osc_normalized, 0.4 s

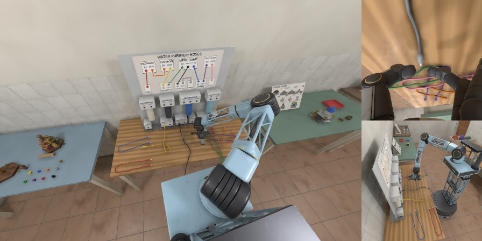R 551 -208 849, -5 -28 -96, 92 -38 6, 24, tips 0 -25 158, 30 125 157, 0 22 160, -30 125 157. Base. Head -16 50. Camera 14 182 1887, 62 -18 -77, -28 -96 0

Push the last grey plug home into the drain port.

[0.082, 0.033, -0.213, 0.001, 0.000, 0.088, 0.68, 0.000, 0.000, 0.000, 0.000, 0.000, 0.000, 0.000, 0.000, 0.000, 0.000, 0.000, 0.000, 0.000, 0.000, 0.000, 0.000, 0.000]
